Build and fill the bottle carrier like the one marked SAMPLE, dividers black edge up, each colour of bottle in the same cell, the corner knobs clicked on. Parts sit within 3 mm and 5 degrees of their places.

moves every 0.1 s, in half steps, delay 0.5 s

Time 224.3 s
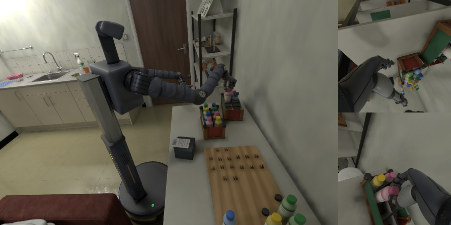C533 R601645535500600500587500549020t514530624i524565625m506566625r490543556l478542551e531610460 L533646551543493410504401509096t515512623i521394624m504394625r487393622l472396602e436602585

hold
hold
Rt500512497i499494498m500494498
Rt500504499i500498499m500498499
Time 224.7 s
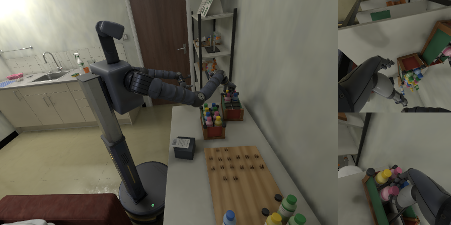C533 R601652535500600500587500549020t514530624i524565625m506566625r490543556l478542551e530612460 L533646551543493410504401509096t515512623i521394624m504394625r487393622l472396602e436601585

Rt500499500i500501500m500501500
Rt500498500i500502500m500502500
Rt500497500i500504500m500504500
Rt500496500i500505500m500504500
Rt500492500i500507500m500506500r500498504l500499504
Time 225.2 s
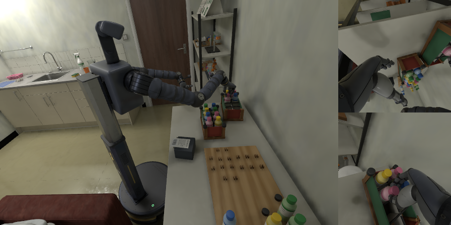C533 R601652535500600500587500549021t514529624i524565625m506566625r490543556l478542551e530612460 L533646551543493410504401509096t515512623i521394624m504394625r487393622l472396602e436602585

Rt501494500r500499504l500499503
Rr500498507l501498506
Rl500499503
R500494500r500500504
R500470498r500500502l500500502
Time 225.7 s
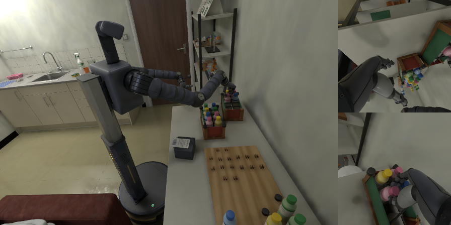C533 R601653535500600500587500549028t514526624i524568625m506570625r490543556l478542551e530612460 L533646551543493410504401509096t515512623i521394624m504394625r487393622l472396602e436602585

R499442492500502500500r500500502
R494428464500508500500r500500502e517484464
R492428435500516500500r500500502l501500502
R489438415500522500500
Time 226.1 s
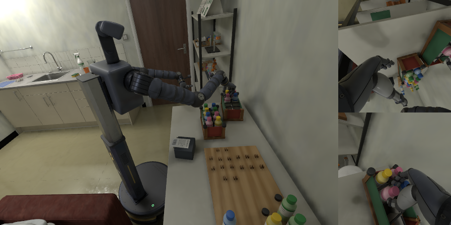C533 R601652535500600500587500549038t515520624i524574625m506574625r490540563l478540556e530612460 L533646551543493410504401509096t515512623i521394624m504394625r487393622l472396602e436602585

R489450404500526502500
R488460398500528502500
R487466396500528502500
R487472396500528502500
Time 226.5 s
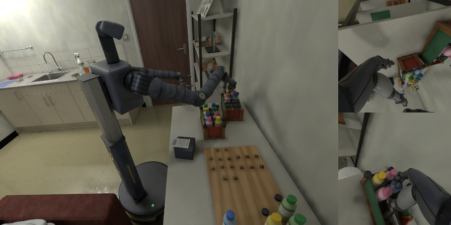C533 R600642532500600500588500547039t515520624i524574625m506574625r490541565l478540558e532610456 L533646551543493410504401510096t515512623i521394624m504394625r487393622l472396602e436602585

R487476394498528502500
R488482392498528500500
R488484392500528500500
R488486392500528502500e482480419
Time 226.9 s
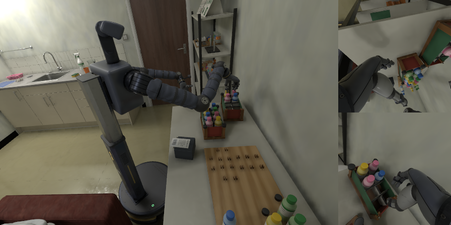C533 R598630512500600500596499530039t515520624i524574625m506574625r490541566l479539559e533610440 L533646551543493410504401509096t515512623i521394624m504394625r487393622l472396602e436602585

R488488392500530502500
R488490392500530502500
R488494392498528502500
R488498392498528502500
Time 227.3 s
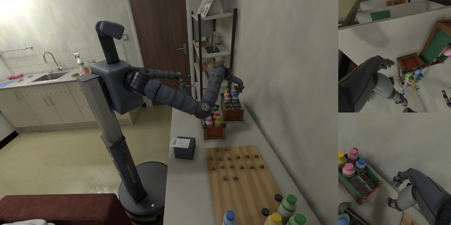C533 R595624486501600500600499506039t515520624i524574625m506574625r490541566l479539559e530608419 L533646551543493410504401509096t515512623i521394624m504394625r487393622l472396602e436602585

R486500392500528500500
R485500394500528500500
R487504394498528502500
R487508394498530502500
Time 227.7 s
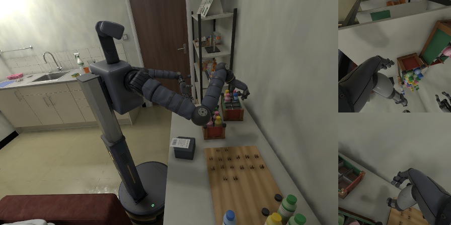C533 R593622462500600501599500484039t515520624i524574625m506574625r490541566l479539559e524603401 L533646551543493410504401509096t515512623i521394624m504394625r487393622l472396602e436602585

R488512392500530500500
R488516392500528500500
R488520392498528502500
R486522392498530502500
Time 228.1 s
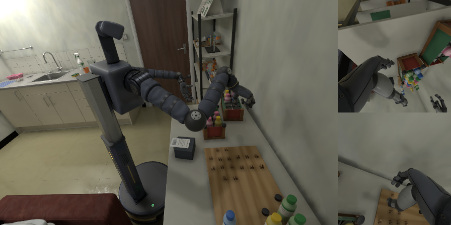C533 R590622438500600501593500463039t515520624i524574625m506574625r490541566l479539559e515599387 L533646551543493410504401509096t515512623i521394624m504394625r487393622l472396602e436602585

R485524394498530502500
R487528396498528502500
R487530396498528500500
R487532396500528500500e471512493
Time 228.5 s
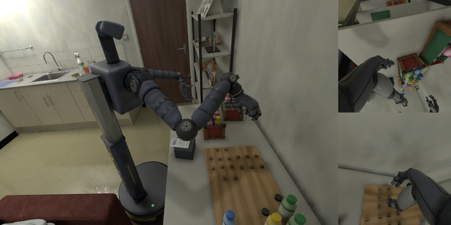C533 R588624415501600501583500444039t515520624i524574625m506574625r490541566l479539559e505608384 L533646551543493410504401509096t515512623i521394624m504394625r487393622l472396602e436602585

R487534396500528502500e475506491
R486536398498528502500e481508494
R488538400498528500500e484508497
R490538401498526500500e491502496
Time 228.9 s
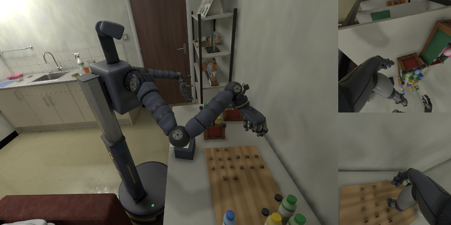C533 R585628394500600500571500429039t515520624i524574625m506574625r490541566l479539559e499612382 L533646551543493410504401509096t515512623i521394624m504394625r487393622l472396602e436602585

R488542400498526500500
R488546402500526500500
R489552408500526500500
R490568423498522500500
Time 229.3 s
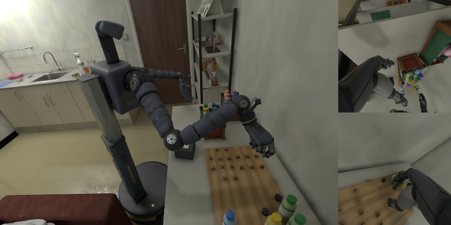C533 R582637368500600500552501414039t515520624i524574625m506574625r490541566l479539559e493615381 L533646551543493410504401509096t515512623i521394624m504394625r487393622l472396602e436602585

R493584442498516500500
R496598465498510500500
R499602482
R499588494e509514516
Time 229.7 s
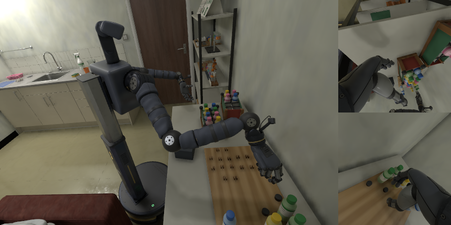C533 R580645349500600501536501407039t515520624i524574625m506574625r490541566l479539559e492614380 L533646551543493410504401509096t515512623i521394624m504394625r487393622l472396602e436602585

R500566500e508508512
R500534502
R500510502
hold
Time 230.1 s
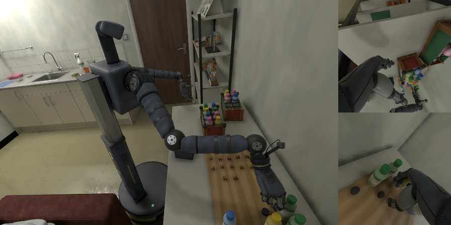C533 R578662335500600500524500403039t515520624i524574625m506574625r490541566l479539559e495616383 L533646551543493410504401509096t515512623i521394624m504394625r487393622l472396602e436602585

R500500502500502500500
hold
hold
R502510500t500504500i500497500m500497500
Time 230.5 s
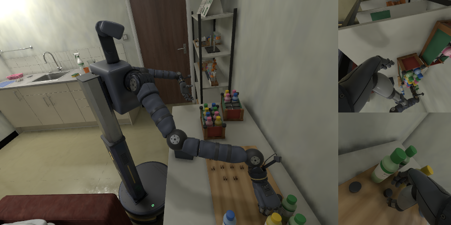C533 R578677334500600500524500403039t515520624i524574625m506574625r490541566l479539559e496618386 L533646551543493410504401509096t515512623i521394624m504394625r487393622l472396602e436601585

R502520502i500496500m500496500
R502522502t500504500
R500520502500498498500t500504500i500496500m501496500
R500512500i500496500m501496500
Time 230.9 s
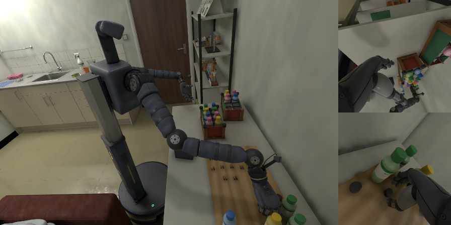C533 R578677334500600500523500403039t515520624i524574625m506574625r490541566l479539559e497618386 L533646551543493410504401509096t515512623i521394624m504394625r487393622l472396602e436601585

R498504500500500500500t500503500m500496500
Rt500503500i500496500m500496500
Rt500504500i500496500m500496500
Rm500496500
